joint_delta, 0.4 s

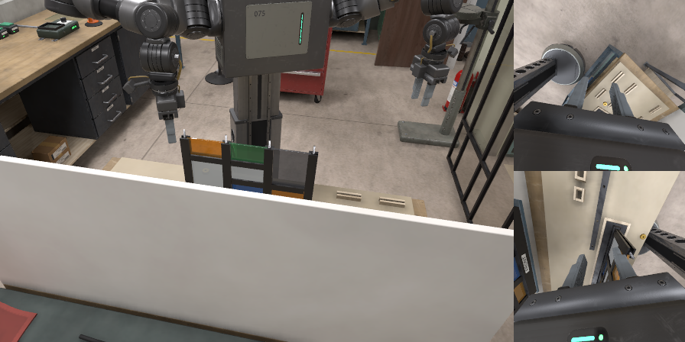R joints 129 57 -124 128 -78 16 68, 409 -384 1179, 1 0 -100, -100 3 -1, 48. L joints 134 55 -131 128 -73 17 67, 409 380 1184, 0 0 -100, 100 0 0, 40. Torso joints 885. Base. Camera 1292 -401 1722, -76 22 -62, 27 96 1

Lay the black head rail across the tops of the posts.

R412569461479532387546499 B500500500
